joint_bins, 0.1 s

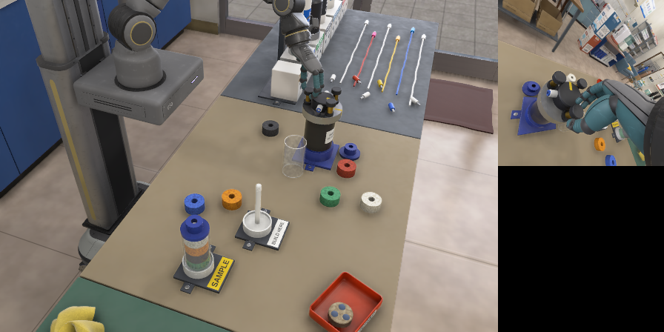R joints -60 44 -71 96 25 39 31, 563 8 200, -1 1 -100, 76 -65 -1, 32, tips 12 17 104, 18 62 106, 4 62 105. Torso joints 520. Base. Camera 783 -994 830, -27 70 -66, 93 37 1

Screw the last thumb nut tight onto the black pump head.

164 110 166 130 140 122 69 100 128 128 128 128 128 128 128 128 128 128 128 128 128
